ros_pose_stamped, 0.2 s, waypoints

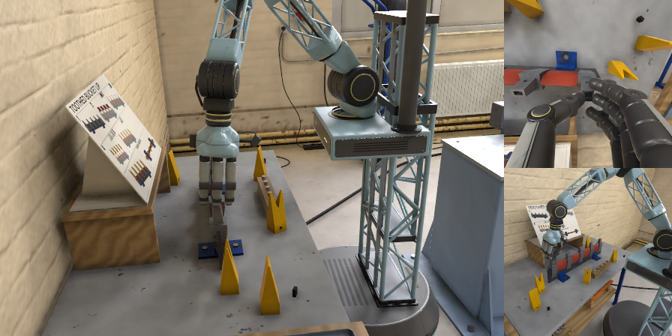R 508 519 196, 9 8 -99, -9 99 7, 10, tips 0 -17 175, 30 9 177, 0 17 179, -30 7 178. Camera 425 1503 660, -1 -93 -37, -100 2 -4
pose: {position: {x: 0.5083, y: 0.5186, z: 0.1956}, orientation: {x: -0.043, y: 0.997, z: 0.040, w: 0.049}}
gripper: {position: 0.0100}
thumb: {thumb_x: 0.0000, thumb_y: -0.0168, thumb_z: 0.1755}
index: {index_x: 0.0303, index_y: 0.0095, index_z: 0.1773}
middle: {middle_x: 0.0000, middle_y: 0.0165, middle_z: 0.1786}
ring: {ring_x: -0.0303, ring_y: 0.0069, ring_z: 0.1778}

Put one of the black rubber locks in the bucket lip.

pose: {position: {x: 0.5082, y: 0.5188, z: 0.1886}, orientation: {x: -0.043, y: 0.997, z: 0.040, w: 0.049}}
gripper: {position: 0.0000}
thumb: {thumb_x: 0.0000, thumb_y: -0.0134, thumb_z: 0.1743}
index: {index_x: 0.0303, index_y: 0.0095, index_z: 0.1772}
middle: {middle_x: 0.0000, middle_y: 0.0125, middle_z: 0.1777}
ring: {ring_x: -0.0303, ring_y: 0.0065, ring_z: 0.1786}
